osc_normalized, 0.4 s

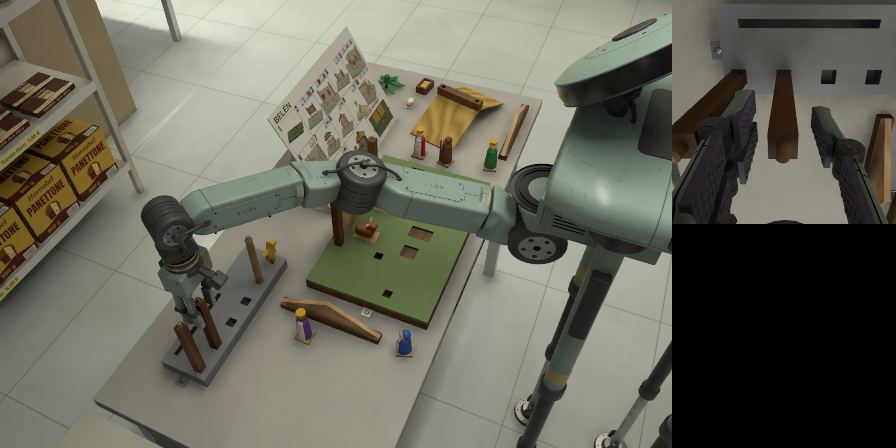R 761 402 165, 0 0 -100, 1 -100 0, 42. Base. Camera 164 861 1142, 34 -57 -74, -89 -45 -7

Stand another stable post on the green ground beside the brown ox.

[0.005, 0.005, -0.183, -0.006, 0.017, 0.001, 0.30, 0.000, 0.000, 0.000]
